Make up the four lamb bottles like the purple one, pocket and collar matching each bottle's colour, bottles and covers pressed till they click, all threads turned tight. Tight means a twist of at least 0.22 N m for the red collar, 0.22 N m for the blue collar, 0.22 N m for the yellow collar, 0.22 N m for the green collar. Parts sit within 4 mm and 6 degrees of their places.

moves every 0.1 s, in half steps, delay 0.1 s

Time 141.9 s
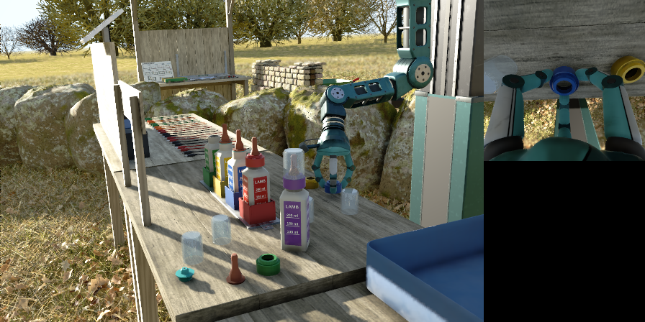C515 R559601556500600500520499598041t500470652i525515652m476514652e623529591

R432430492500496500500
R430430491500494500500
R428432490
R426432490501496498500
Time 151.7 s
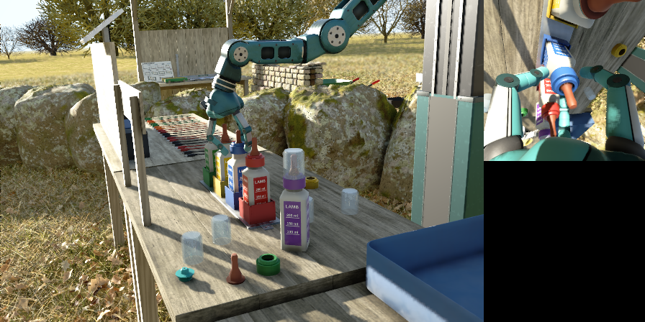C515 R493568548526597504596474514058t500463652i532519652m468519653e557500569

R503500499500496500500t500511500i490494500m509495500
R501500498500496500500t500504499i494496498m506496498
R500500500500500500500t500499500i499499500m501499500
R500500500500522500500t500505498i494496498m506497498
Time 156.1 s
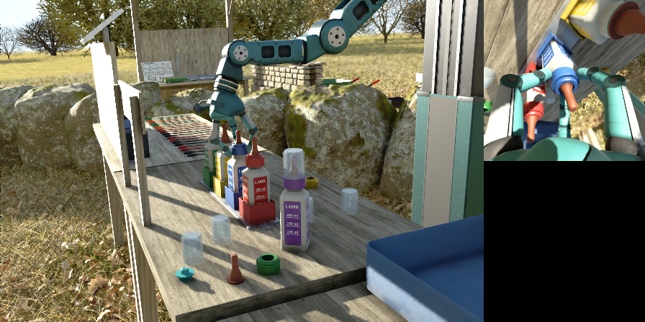C515 R493569548521597515579474556047t500468652i528516653m473516653e557500570

R504500500500396500500i504502500m494503500
R504500500498386499500
R504500500498384499500m498501500
R503500499500384500500
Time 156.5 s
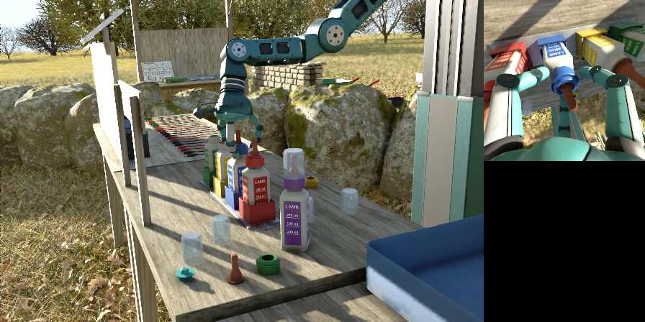C515 R494568548504596526517474595057t500463652i532518653m467519653e557500570

R502500501500384500500
R502498501501384498500
R503500503501386498500
R503500503500386500500
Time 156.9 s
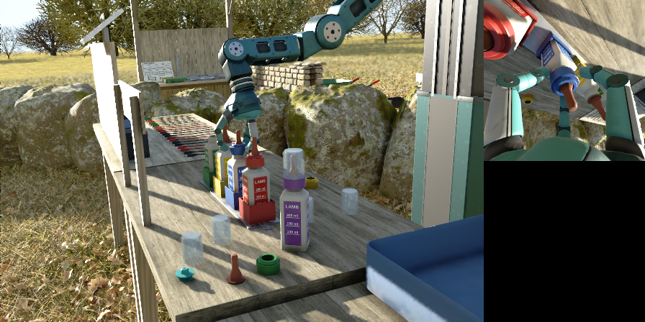C515 R494568548483596520437473573058t500463652i532518653m467519653e555497569

R501500503500384500500
R499498502501384498500
R499498502501386498500
R499500502500386500500
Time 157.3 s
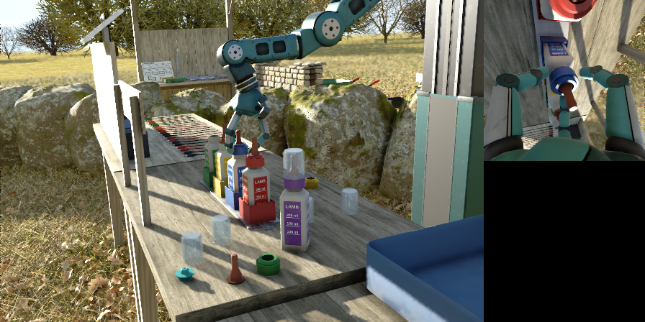C515 R494568548474596500404474497058t500463652i532518653m467519653e553495568

R499502502500386500500
R499500502501384498500
R499500502501384498500
R497500501500386500500
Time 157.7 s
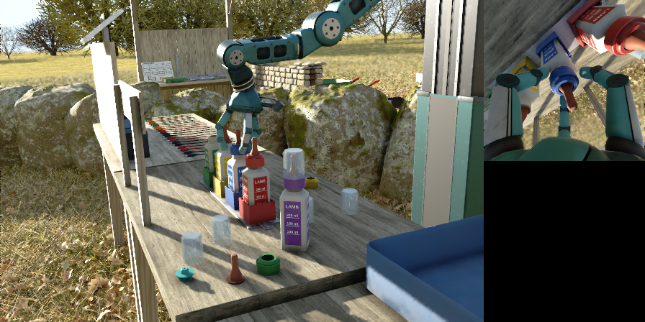C515 R494568548484597480440474424058t500463652i532518653m467519653e554495568

R496500498500384500500
R496500498500384500500
R498500499500384500500
R498500499502386501500
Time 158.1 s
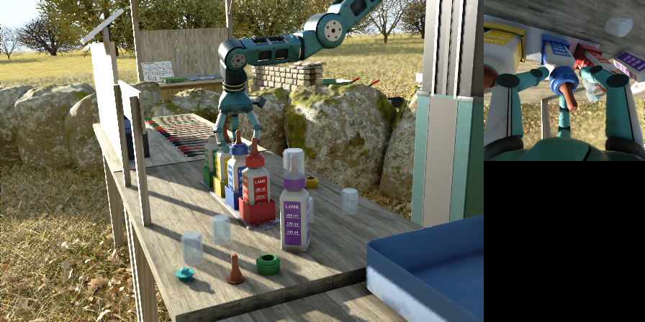C515 R494569548506596474520474406058t500463652i532518653m467519653e555497568

R499500497502386501500
R499500497500384500500
R499500497498384499500
R499500497500386500500
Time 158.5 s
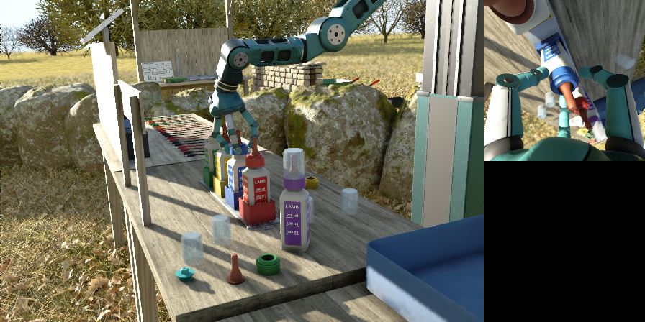C515 R494568548524597489586474455058t500463652i532518653m467519653e557499568

R499500497499394502500
R498500499499434502500
hold
hold
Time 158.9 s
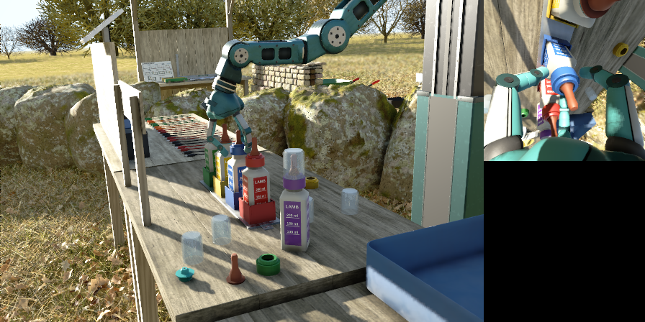C515 R493568548525597504596475514058t500463652i532518653m467519653e557500569

hold
hold
R500500500500498500500t500502500i497498500m503498500
R501500498500496500500t500508500i492496500m508496500
R503500499500494500500t500502500i497499499m503498499
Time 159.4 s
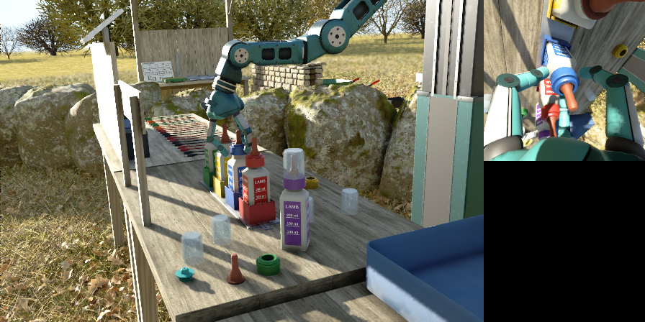C515 R493569548525597504596474515055t500464652i531518653m469518653e558500569

R502500501500500500500t500508498i490494497m511494497
R499500502500524500500t500514495i482489492m518490492
R499500502500552500500t500519493i476486488m523487489
R501498503500582500500
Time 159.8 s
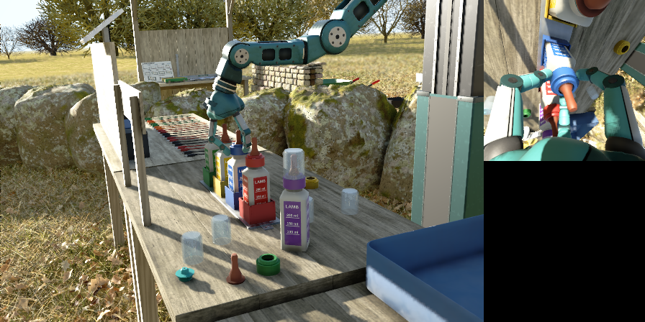C515 R493569548526597501597474504043t500470652i526515652m475515651e558501569

R501498503500604500500
R501498503500614500500
R503498503500616500500
R504498502500616500500
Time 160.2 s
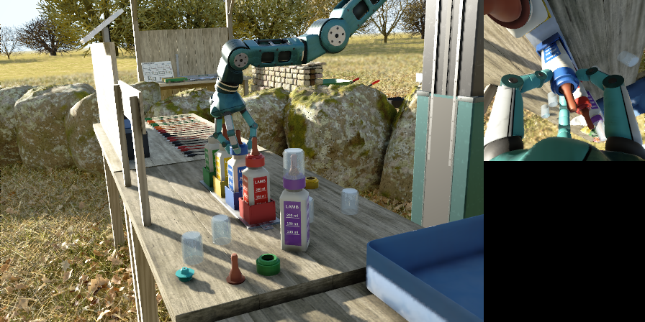C515 R494569548519597483571474435042t500470651i526515651m475515651e557500569

R504498500500616500500
R504498500498616499500
R504498500498616499500
R503498497500614500500
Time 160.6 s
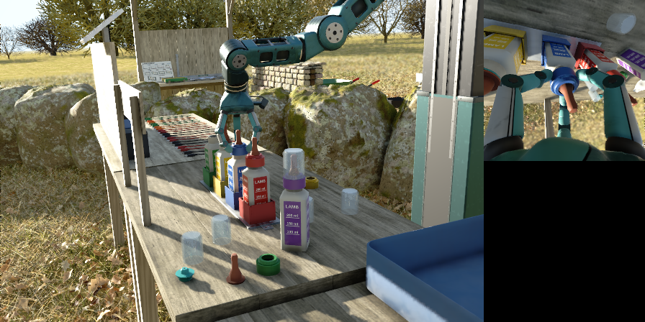C515 R494569548498597474495474404042t500470651i526515651m475515651e556498568

R503498497500614500500
R503498497498616499500
R502498496498616499500
R502498496500616500500
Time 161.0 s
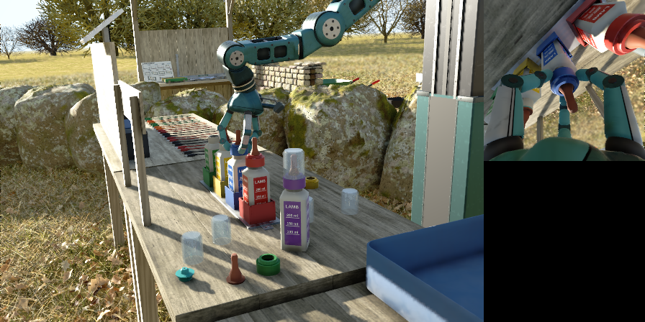C515 R494569548481597483429474434042t500470651i525515651m475515651e554495567

R500498496499614502500
R500498496499614502500
R498498495499616502500
R497500497499616502500
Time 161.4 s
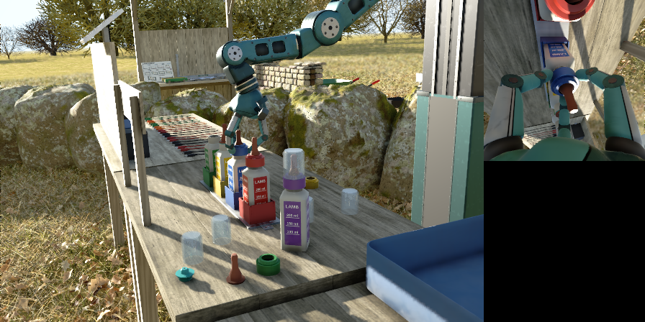C515 R494569548475597507406474522042t500470651i525515651m475515651e553495568

R497500497499616502500
R497498497499616502500
R496500498499616502500
R496500498499616502500
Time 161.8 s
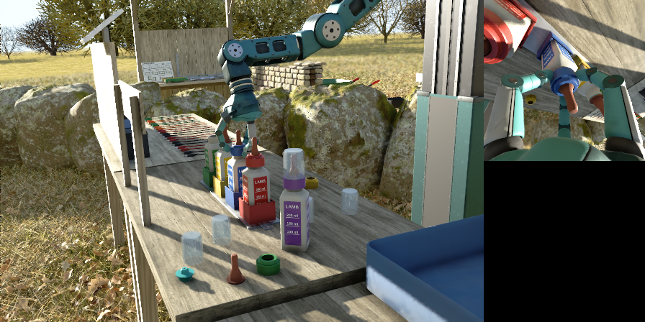C515 R494569548489597524458474587042t500470651i526515651m475515651e554496569

R496498500501616503500
R496500500502616501500
R497500501502616501500
R497498503501616503500
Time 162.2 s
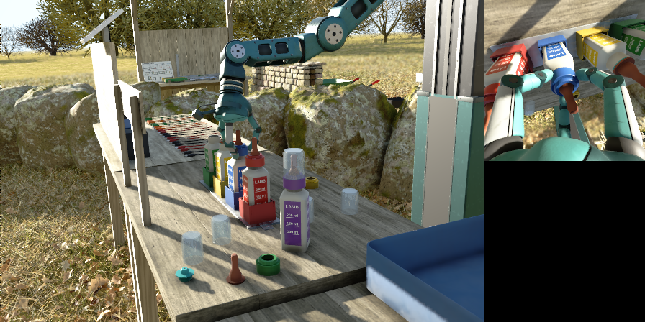C515 R494569548512596524540473588042t500470651i526515651m475515651e556499570

R497500503499606502500
R497500501500566500500
R500498500502524501500
hold
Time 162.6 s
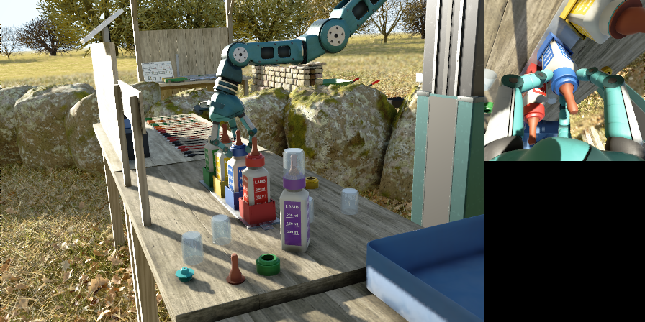C515 R493569548523597512584474548042t500470651i526515651m475515651e557500570

hold
R501498498501502498500t500512496i482491493m517491493
R500498500500504500500t500504499i494497498m506497498
R500498500500504500500t500499500i501500500m499500500
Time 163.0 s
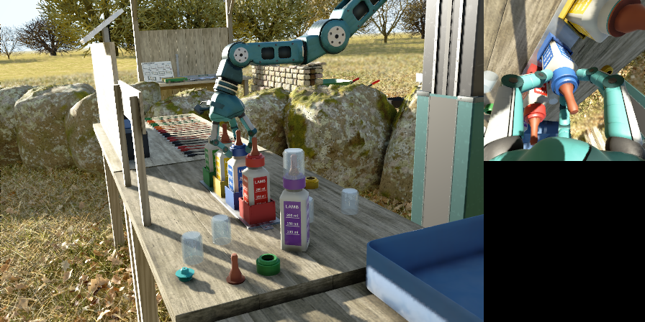C515 R493569548523597513585474546043t500470651i526515652m475515651e557500569

R500500500501500498500t500499500
R501500498501476498500t500498500i501501500m499501500
R501500498500448500500t500498500i501501500m499501500
R503500499500418500500t500497500i503502500m497502500
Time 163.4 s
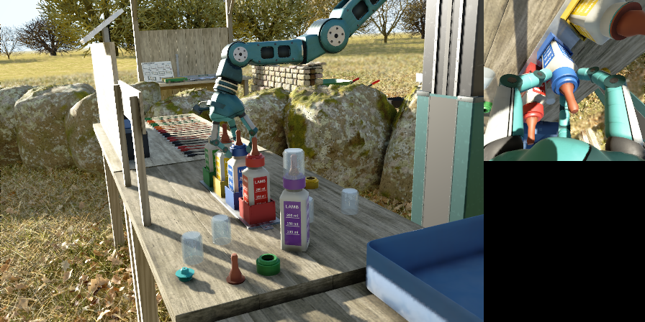C515 R493569547521597515579474556048t500468652i528516652m472516652e557500569

R504500500501396498500
R505500498501386498500
R504500500500384500500t500498500i502501500m498501500
R503498499498384499500
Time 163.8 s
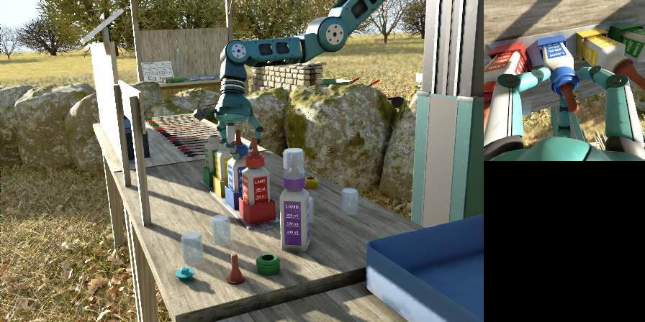C515 R494569548504596527516473595053t500465652i531518652m470517652e556499569

R502500501498384499500m498501500
R503500503500384500500t500499500
R503500503501386498500
R501500503501386498500
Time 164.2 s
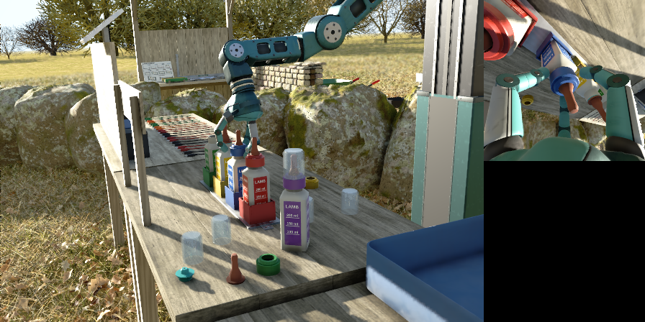C515 R494569548482596520437473573057t500463652i532518652m468519652e555498569

R501498503500384500500
R501500503500386500500
R501500503501386498500
R499498502501384498500
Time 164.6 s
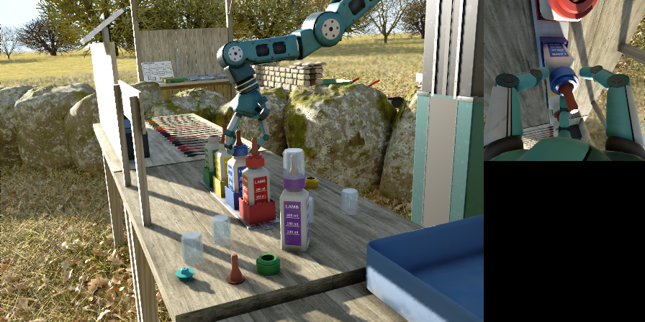C515 R494569548473596500404473498057t500463652i532518652m468519652e554496568

R499500502500384500500
R497500501500384500500
R497500501500384500500
R497500501500384500500
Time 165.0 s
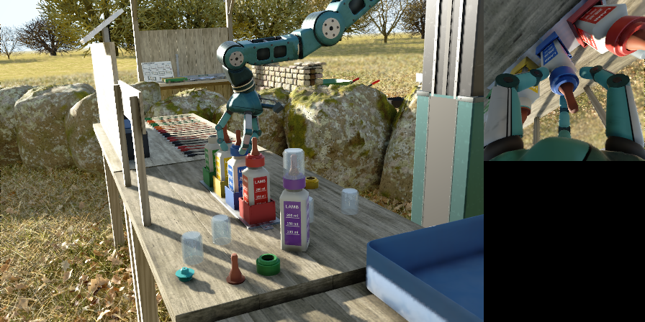C515 R494569548484596479440474424057t500463652i532518652m468519652e553495568

R498500499503384499500
R498500499502386501500
R496500498500386500500
R498500499500384500500
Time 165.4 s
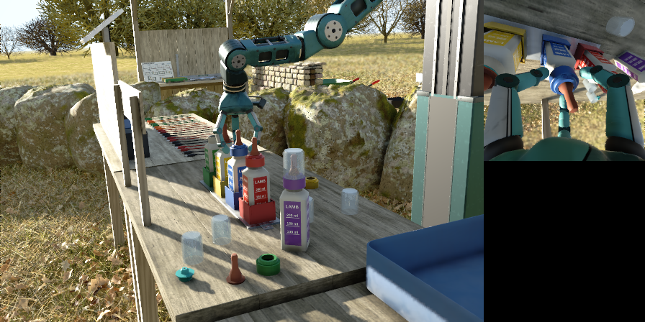C515 R494569548506597475520474406057t500463652i532518652m468519652e555497568

R499500497500386500500
R499502497500384500500
R497500497500384500500
R499500497500386500500
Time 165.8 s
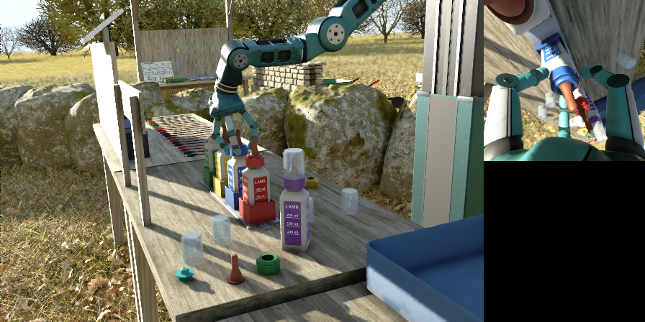C515 R493569548524596488586474456057t500463652i532518652m468519652e556499568

R501500498500394500500
R500500500499434502500
R500500500499476502500
hold
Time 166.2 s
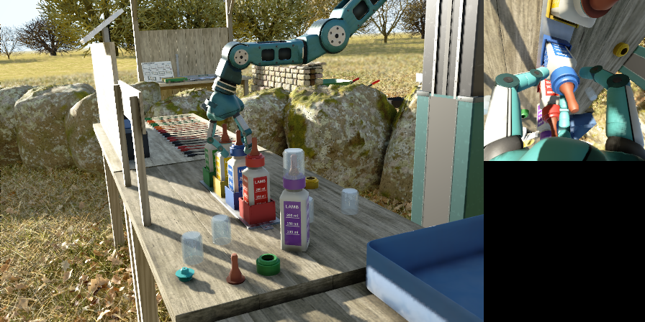C515 R493569548525597504596474514057t500463652i532518652m468519652e557500569

hold
R500500500500498500500t500501500i498499500m502499500
Rt500507500i493496500m506496500
R500500500500496500500t500505500i497498500m504498500
